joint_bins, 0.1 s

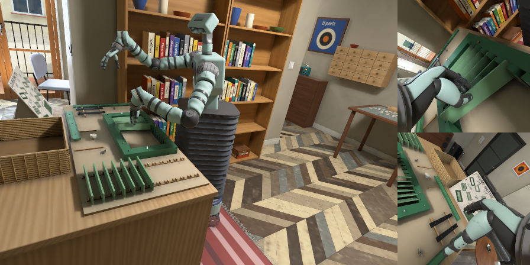R joints 77 17 -16 71 84 -113 32, 613 -24 300, 0 0 -100, 70 72 0, 81, tips 13 -10 103, 18 89 104, 3 90 105. L joints 20 52 -14 111 98 -89 -8, 432 260 65, 1 8 -100, -43 90 7, 10, tips 12 -29 103, 20 -52 106, 6 -52 106. Torso joints 255. Base. Camera 275 1520 600, -15 -90 -40, -99 11 13

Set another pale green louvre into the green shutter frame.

128 128 128 128 128 128 128 255 128 128 128 128 128 128 128 128 128 123 137 138 132 133 129 134 37 129 128 128 128 128 128 128 128 128 128 128 128 128
